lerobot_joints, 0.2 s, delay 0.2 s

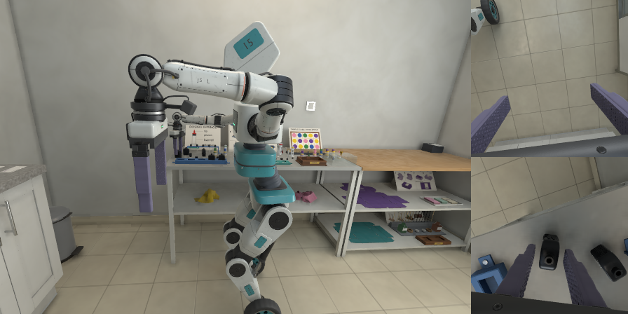R joints 63 61 -56 70 -106 96 32, 503 -497 43, 0 0 -100, -45 -89 0, 45. L joints -12 115 11 72 114 -95 -12, 386 600 244, 0 0 -100, 0 100 0, 128. Torso joints 317. Base. Camera 254 1079 469, -11 -96 -28, -99 10 4
{"right_j1.pos": 63.4, "right_j2.pos": 60.8, "right_j3.pos": -55.6, "right_j4.pos": 70.4, "right_j5.pos": -105.6, "right_j6.pos": 95.5, "right_j7.pos": 31.9, "right_grip.pos": 35, "left_j1.pos": -12.2, "left_j2.pos": 115.1, "left_j3.pos": 10.6, "left_j4.pos": 72.0, "left_j5.pos": 114.1, "left_j6.pos": -94.9, "left_j7.pos": -11.9, "left_grip.pos": 100, "t1.pos": 317.5, "forward.pos": 0.0, "left.pos": 0.0, "turn_left.pos": 0.0}

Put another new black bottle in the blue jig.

{"right_j1.pos": 63.4, "right_j2.pos": 60.8, "right_j3.pos": -55.6, "right_j4.pos": 70.4, "right_j5.pos": -105.6, "right_j6.pos": 95.5, "right_j7.pos": 31.9, "right_grip.pos": 0, "left_j1.pos": -12.2, "left_j2.pos": 115.1, "left_j3.pos": 10.6, "left_j4.pos": 72.0, "left_j5.pos": 114.1, "left_j6.pos": -94.9, "left_j7.pos": -11.9, "left_grip.pos": 100, "t1.pos": 317.5, "forward.pos": 0.0, "left.pos": 0.0, "turn_left.pos": 0.0}
